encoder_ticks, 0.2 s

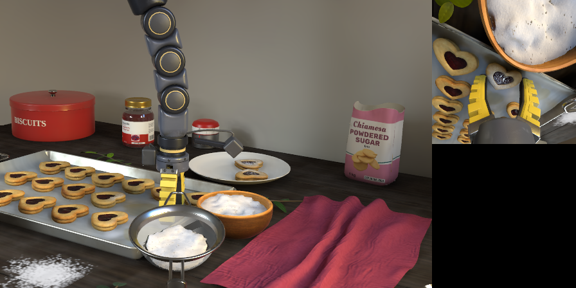R joints -43 20 -3 24 8 8 18, 295 297 21, 0 0 -100, 38 -92 0, 53. Camera 786 -444 357, -47 84 -25, 87 50 3
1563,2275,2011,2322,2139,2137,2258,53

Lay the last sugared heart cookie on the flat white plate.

1563,2275,2011,2322,2139,2137,2258,49
